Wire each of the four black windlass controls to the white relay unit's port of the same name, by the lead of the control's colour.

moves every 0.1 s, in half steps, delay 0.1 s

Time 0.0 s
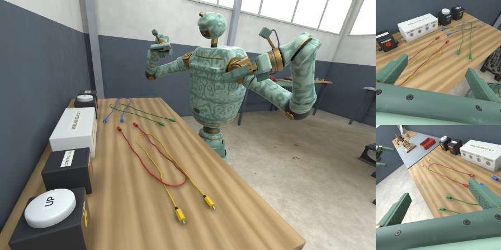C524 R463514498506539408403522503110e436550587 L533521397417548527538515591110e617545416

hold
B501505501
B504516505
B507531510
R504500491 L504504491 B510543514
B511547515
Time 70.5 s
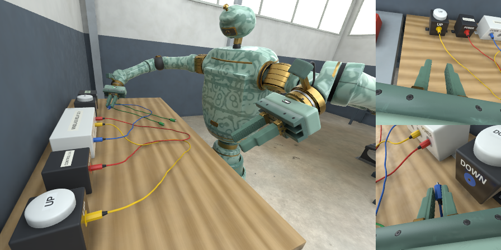C524 R404578467494558419400500507013e456523563 L527542326420559485481499598027e637519361

R496460519498534498500e520468537
R496464521500532500500
R497472517500526500500
R501482512500518498500
R501490506
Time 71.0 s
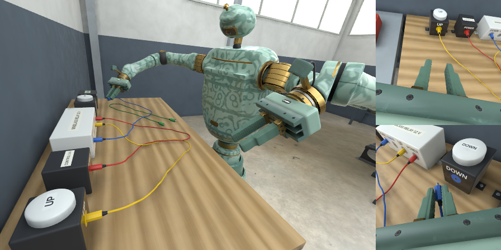C524 R403569472471558424406500535014e460516570 L527542326420559485481499598027e637519361

hold
hold
R500500500
B500501499
B501507496
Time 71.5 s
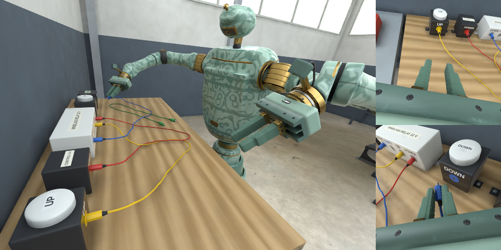C524 R403568472471558424407500536014e461516570 L527542326420559485482499598027e637519361

B503518489
B504531481
L503502495500500502500 B506542474
B507551469
R500498500500502500500 B508556465
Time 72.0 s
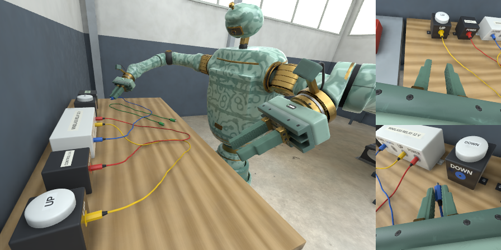C524 R410568469465558426410500543014e475516563 L523542314419558491489499599027e636519341

B508557464
B508554466
B507549470
R500502502 B506541475
B504530481
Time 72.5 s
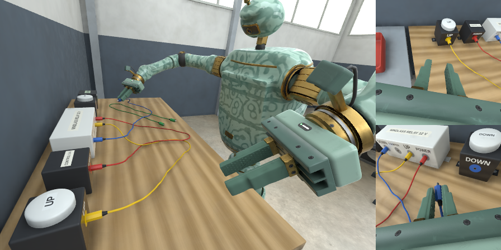C524 R422568463456558432416500555014e496516549 L514542295419558502501499600027e630519310

B502517489
hold
hold
hold
hold
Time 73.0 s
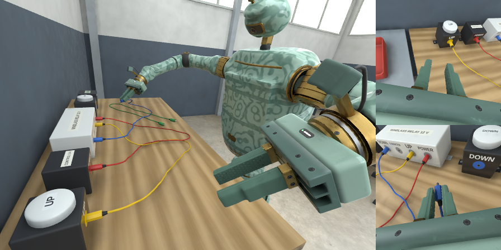C524 R423569464455558432417501556014e500516547 L513542294419558503503499600027e628519306

hold
R495502503500506500500
R486508509500512500500
R472514514500520500500
R463518518500528500500e490502490
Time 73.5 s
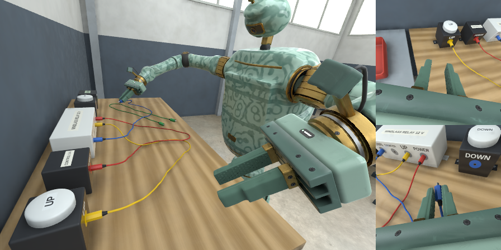C524 R419570465449558436422501562014e499515546 L513542294419558503503499600027e628519306

R459518519500534500500
R457520517500534500500
R454520514500534502500
R453520512500536502500
R455520508500536500500
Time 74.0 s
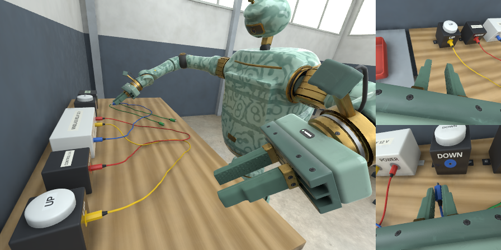C524 R408576469433558454444500583014e494519541 L513542294419558503503499600027e628519306

R458520503500532500500
R464516495500524502500
R472512492500514502500
R485508495
hold
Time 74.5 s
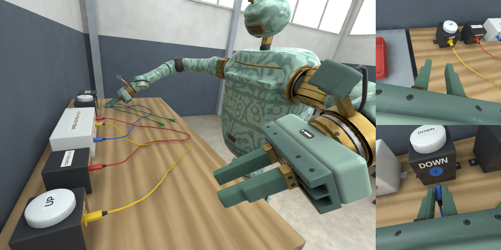C524 R399580468425558467460500591014e489524534 L513542294419558503503499600027e628519306

hold
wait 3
R500496502
hold
hold
hold
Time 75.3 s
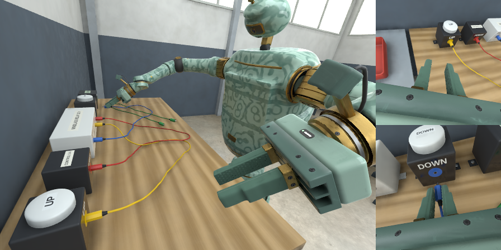C524 R399580468425558467459500591014e489524535 L513542294419558503503499600027e628519306

R493500495500500498500
R484500491
R479498490
R479498490e487492478
R481498490500498500500
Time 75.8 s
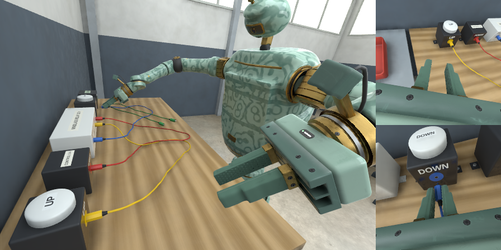C524 R395580466426558467459500591014e486523531 L513542294419558503503499600027e628519306

R482498492
R482500492
R481498490500500502500
R481496490499500504500
R477496489497500507500
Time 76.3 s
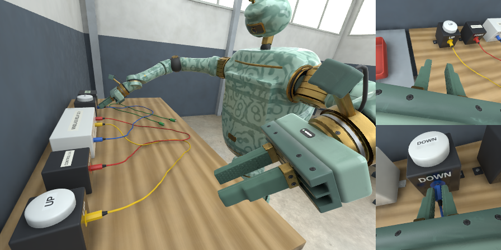C524 R392580464426558466459500591014e484523527 L513541295419558503503499600027e628519306

hold
hold
R493496495498500502500
R500496500500500500500
R502498502
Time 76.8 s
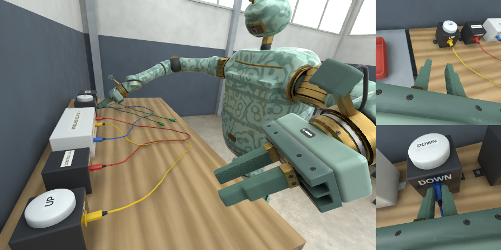C524 R391580464426558467459500591014e484523526 L513542294419558503503499600027e628519306

R504498501500500500500
R506498501
hold
hold
hold
R502498502500500500500
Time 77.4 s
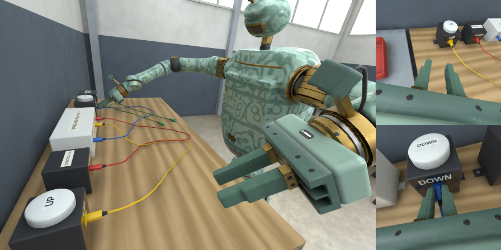C524 R391580464426558467459500591014e484523526 L512542294419558503503499600027e628519306

hold
hold
hold
R500498502
hold
hold
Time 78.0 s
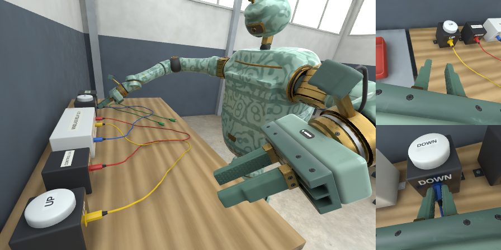C524 R391580464426558467459500591014e484523526 L513542294419558503503499600027e628519306

hold
R502498502500500500513
hold
hold
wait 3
R502496502
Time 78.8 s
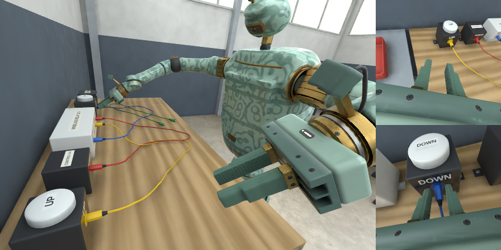C524 R391580464426558467459500591027e484523527 L513542294419558503503499600027e628519306

R513480503500498500500
R526466507500494498500
R536462507500482498500
R541466501500468500500
R544476497500462500500
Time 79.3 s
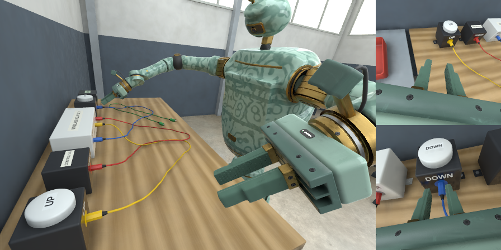C524 R398573465431559458448500585027e488518534 L513542294419558503503499600027e628519306

R546484494500462500500
R548488494500462500500
R550490495500460500500
R552494493500460500500
R552498493500460500500
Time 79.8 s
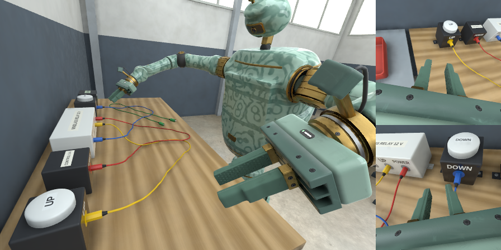C524 R410570464450559437422500562027e494517541 L513542294419558503503499600027e628519306

R552498493500460500500
R552498493500460500500
R552502493500460500500
R550504495500462498500
R550506495500462498500
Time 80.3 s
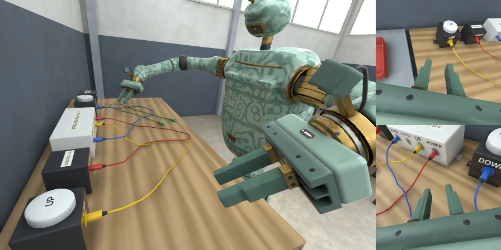C524 R424571462475559424405500531027e496521544 L513542294419558503503499600027e628519306

R550504495500460500500
R553506497500460500500
R553506497500462500500
R553506497500462500500
R551504497502462500500
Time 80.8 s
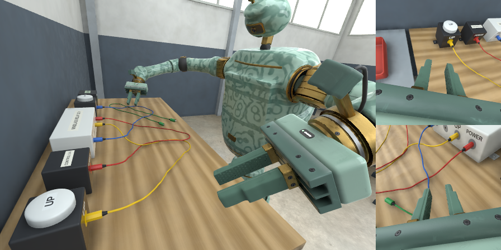C524 R439573461506559420400500493027e496523543 L513542294419558503503499600027e628519306

R551506497502462500500e489494488
R551508497500462500500
R551508499500462500500
R549510500500462500500
R549512500500462500500
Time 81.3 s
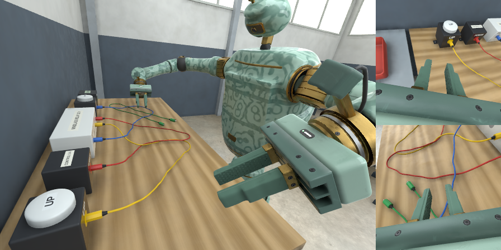C524 R452575461533560427409500459027e493523540 L513542294419558503503499600027e628519306

R549514498502460500500
R547518498502460500500
R543520499500462500500
R538526498500464500500
R534528497502464500500
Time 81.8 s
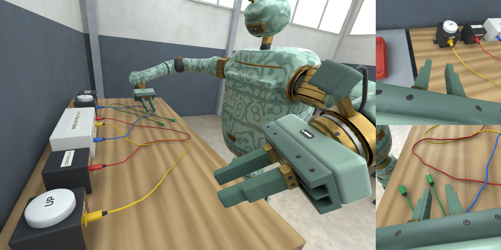C524 R463580460554560441426500433027e489524534 L513542294419558503503499600027e628519306

R524524497502472500500
R512516497500482500500
R506508499500490500500
hold
hold
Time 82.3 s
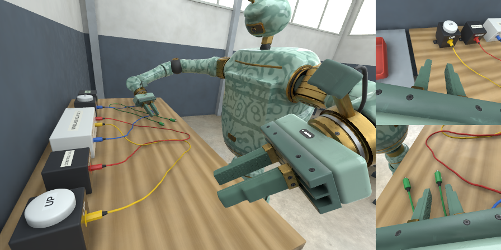C524 R466584460563560451438500422027e486526529 L513542294419558503503499600027e628519306

R502500500
R510504492
R523508483
R533514472
R540520467498500500500e500504500
R535522472
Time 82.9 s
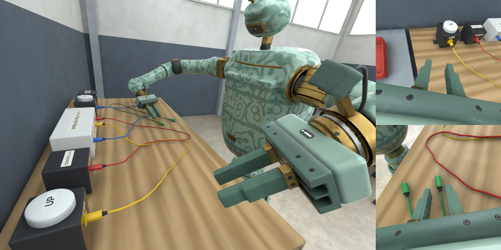C524 R471586455563560451438500422027e486527529 L513542294419558503503499600027e628519306

R522520481
R512516491
R505510497
R504504499
hold
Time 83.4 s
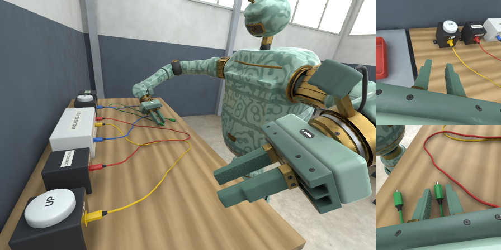C524 R476591452563560450438500422027e486528529 L513542294419558503503499600027e628519306

hold
R500500500500500500473
hold
hold
R500498502
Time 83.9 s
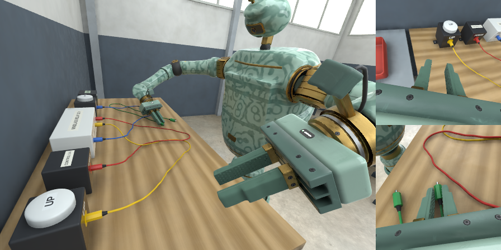C524 R476591451563560450438500422014e486528528 L513542294419558503503499600027e628519306

hold
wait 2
R500480500500502500500
R496460501500508500500
R485446507500520500500
R474442514500532500500
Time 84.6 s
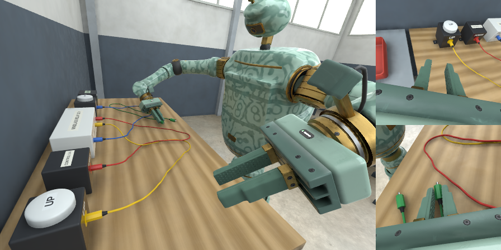C524 R475585452560560448434500425014e488526532 L513542294419558503503499600027e628519306

R460450521500538500500
R451464527500538500500
R446478532500538500500
R442484535500538500500
R441492537498538500500
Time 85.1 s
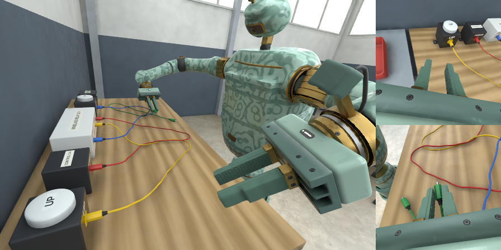C524 R463575458539560431413500451014e495523543 L513542294419558503503499600027e628519306

R441496537498538500500
R439500540500538500500
R439500540500538500500
R441500537500538500500
R441500539500538500500
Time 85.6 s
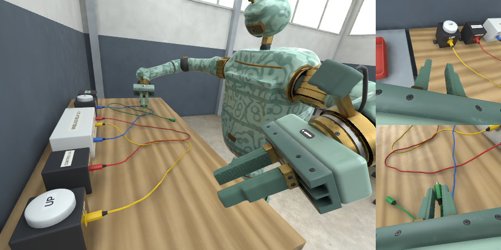C524 R446575468513560421401500484014e500523548 L513542294419558503503499600027e628519306

R439498540500538502500
R439498540500538502500
R439500542500538500500
R439500542500538500500
R440500544500540500500
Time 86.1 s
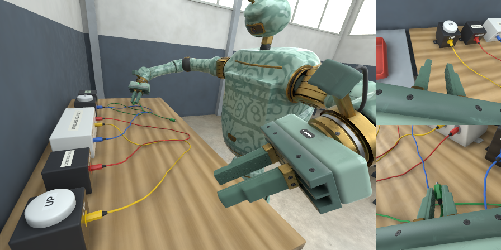C524 R428575480482560422403501522014e503523550 L513542294419558503503499600027e628519306

R442500543500540502500e505492505
R442498543500538502500
R440498544500538500500
R440502544502538500500
R440502544502538500500
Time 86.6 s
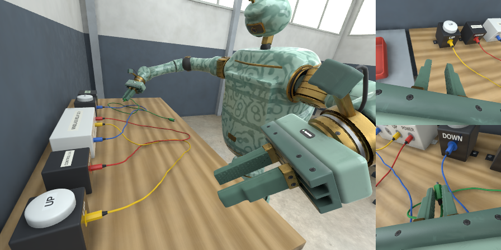C524 R412575492456560433416500555014e503522550 L513542294419558503503499600027e628519306

R439500542500538500500
R439502540500538502500
R439504538500538502500
R436506536500540500500
R435512528500540500500
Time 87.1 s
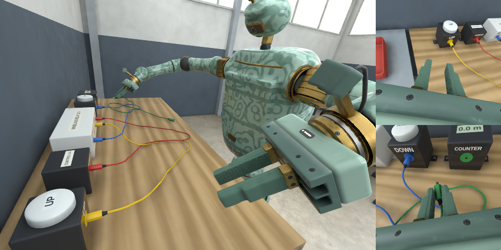C524 R397576501438560450438501578014e498522546 L513542294419558503503499600027e628519306

R434516518502536500500
R444516506502528502500
R458516497500518502500e464498459
R476510495
hold
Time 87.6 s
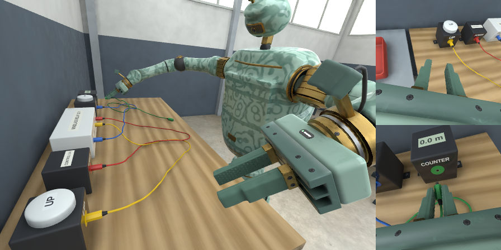C524 R383580504427560467459501591014e490522536 L513542294419558503503499600027e628519306

hold
hold
R494500499502500500500
R485500497502502498500
R482500494
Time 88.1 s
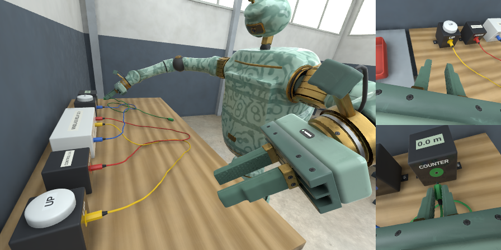C524 R381580504427560468459500591014e489523534 L513542294419558503503499600027e628519306

R482500492
R482500494
R482498492
R482498492500500502500
R482496492501500504500
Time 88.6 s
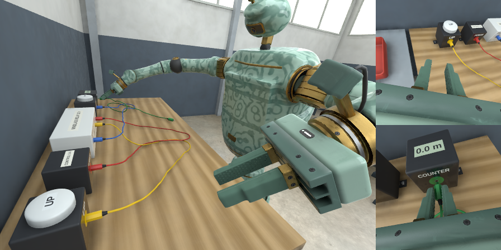C524 R377580502427561468460500592014e485525528 L513542294419558503503499600027e628519306

R479496490499500506500
R478494491
R480494492
R487494495
R493494497
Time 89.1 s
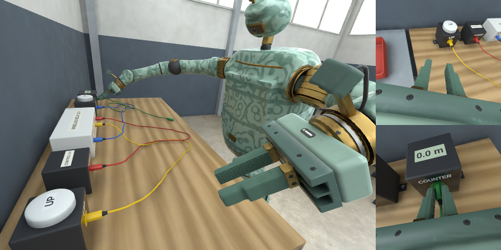C524 R375580501427560468459500591014e484527525 L513541294419558503503499600027e628519306

R500496500500502502500
R502496502
R504498501500500500500
R504498501
hold
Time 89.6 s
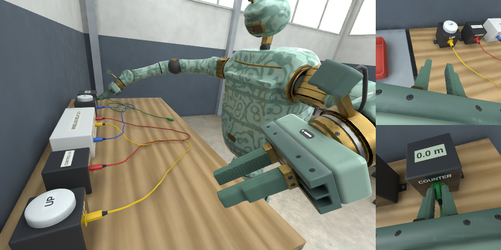C524 R375580501427560468460499592014e484526526 L513542294419558502503499600027e629519306

hold
R504498501500500498512
hold
hold
hold
R506490501500498500500
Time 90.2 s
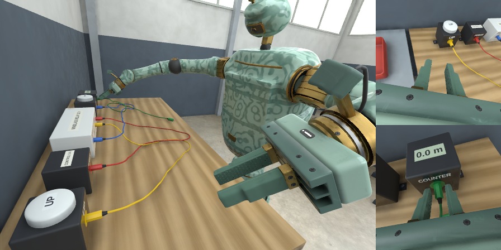C524 R375580501427561468460500592026e484525527 L513542294419558503503499600027e628519306

R515474505500496500500
R529462504500488500500
R544460497502476500500
R553464491502466498500
R556472486502462498500
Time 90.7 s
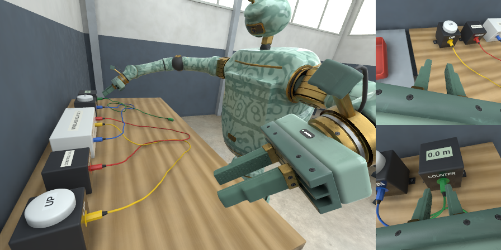C524 R384572501433562458446499584026e490521536 L513542294419558503503499600027e628519306

R560482483500460498500
R561490481502460498500
R561494479502460498500
R560496477502462498500
R560500477502462498500
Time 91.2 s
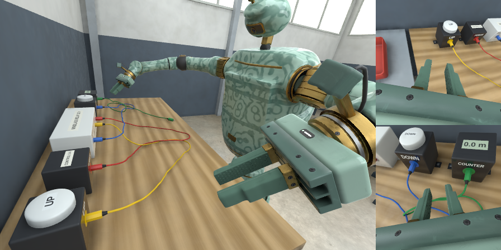C524 R399569496453564439421499561026e496521543 L513542294419558503503499600027e628519306

R561504479502460498500
R561506479502460498500
R561504479502460498500
R561504479502462500500
R561504481502462500500
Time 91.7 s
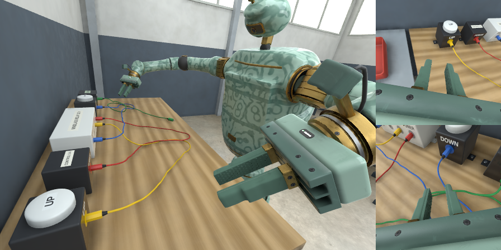C524 R415571490477566428405499530026e498521545 L513542294419558503503499600027e628519306

R561504481503460497500
R561504481503460497500
R561506479502462500500
R561504481502462500500
R562504483502462500500
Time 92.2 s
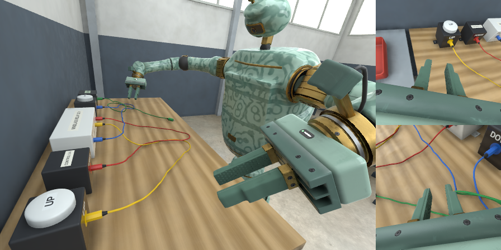C524 R433572484506568427400500492026e498521546 L513542294419558503503499600027e628519306

R560504483502462500500e497490497
R560504483504462499500
R560502483504462499500
R560506485502462502500
R560506485502462502500
